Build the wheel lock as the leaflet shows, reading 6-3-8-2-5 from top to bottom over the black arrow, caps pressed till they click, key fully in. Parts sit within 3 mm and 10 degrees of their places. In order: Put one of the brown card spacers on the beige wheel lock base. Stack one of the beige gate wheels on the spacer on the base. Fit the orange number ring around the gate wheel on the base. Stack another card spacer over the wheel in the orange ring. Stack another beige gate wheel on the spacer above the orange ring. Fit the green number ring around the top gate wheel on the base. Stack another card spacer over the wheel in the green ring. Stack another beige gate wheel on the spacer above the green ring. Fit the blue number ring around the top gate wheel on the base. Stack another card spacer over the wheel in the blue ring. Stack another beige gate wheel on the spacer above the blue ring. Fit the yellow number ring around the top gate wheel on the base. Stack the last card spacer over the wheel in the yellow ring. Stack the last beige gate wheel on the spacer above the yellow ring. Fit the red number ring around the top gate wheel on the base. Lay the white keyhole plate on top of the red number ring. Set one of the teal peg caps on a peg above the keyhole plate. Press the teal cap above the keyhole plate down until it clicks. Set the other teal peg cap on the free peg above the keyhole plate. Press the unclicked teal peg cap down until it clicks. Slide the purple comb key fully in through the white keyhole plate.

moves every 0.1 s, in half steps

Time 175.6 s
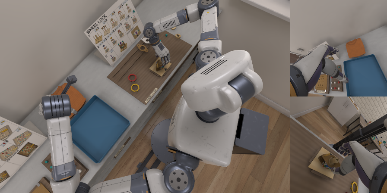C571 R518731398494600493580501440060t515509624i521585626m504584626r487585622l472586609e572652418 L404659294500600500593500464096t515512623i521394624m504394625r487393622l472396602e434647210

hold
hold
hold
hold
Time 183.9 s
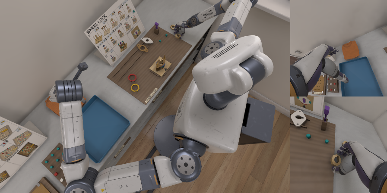C571 R555754466488598484448508585053t515513624i521581626m504581626r487582622l472583609e608640417 L412659306500600500593500462096t515512623i521394624m504394625r487393622l472396602e441647222

R501510498
R500504500
hold
hold
Rt500505500i500495500m500494500r500490500l500490500
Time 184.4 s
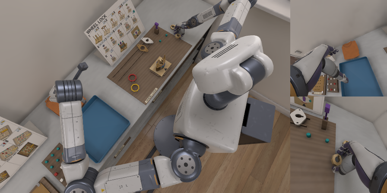C571 R555755466488598484448508585053t515513624i521581626m504581626r487582622l472583609e607641418 L412659306500600500593500462096t515512623i521394624m504394625r487393622l472396602e441647222

hold
Ri500495500m500494500r500495500l501496500
Rt500504500i500494500m500495500r500497500l501498500
Rt500504500
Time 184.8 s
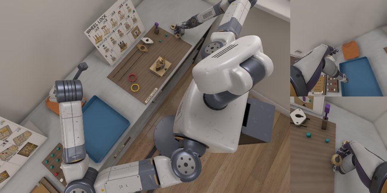C571 R555755466488598484448508585042t515518624i521574626m504574626r487573622l473575609e607641418 L412659306500600500593500462096t515512623i521394624m504394625r487393622l472396602e441647222

Rt500501500i500498500m500499500r500495500l500494500
Rt500505499i500498499m500499499r500496500
Rt500508499i500497499m500498499
Rt500509499i500495499m500496499r500498500l500498500
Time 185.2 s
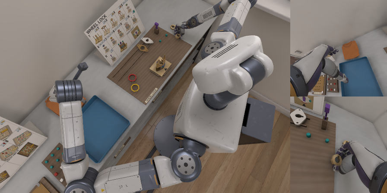C571 R555755466488598484448508585040t515519624i521573625m504573626r487568622l473570609e607641418 L412659306500600500593500462096t515512623i521394624m504394625r487393622l472396602e441647222

Rr500498500
hold
Rt501508499
hold
hold
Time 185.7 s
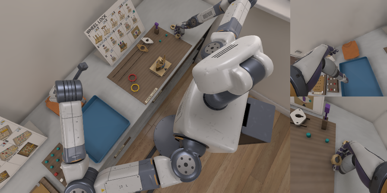C571 R555755466488598484448508585039t515518625i521573625m504573626r487566622l473569609e607641418 L412659306500600500593500462096t515512623i521394624m504394625r487393622l472396602e441647222

R497494497502494501500
R495486491502486501500
R489474480502470501500e547516473
R483464468500456500500e554522467
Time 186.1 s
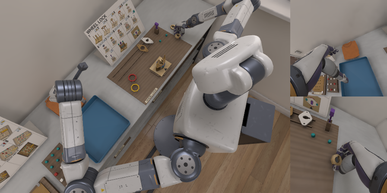C571 R554752464490598484438507578039t515518625i521573625m504573626r487566622l473569609e612642415 L412659307500600500593500462096t515512623i521394624m504394625r487393622l472396602e441647222

R477452459503440499500e554524463 Le502500501
R471444452503430499500
R468438444504418500500
R465436436504408500500
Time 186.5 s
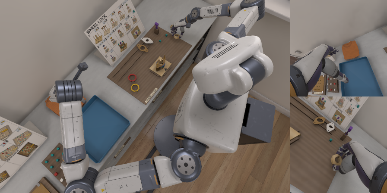C571 R549741454499599484409506542039t515518625i521573625m504573626r487566622l473569609e621646409 L412659306500600500593500462096t515512623i521394624m504394625r487393622l472396602e441647222

R461434430506396501500
R458434427506390501500
R456438421505384502500
R455444419505380504500
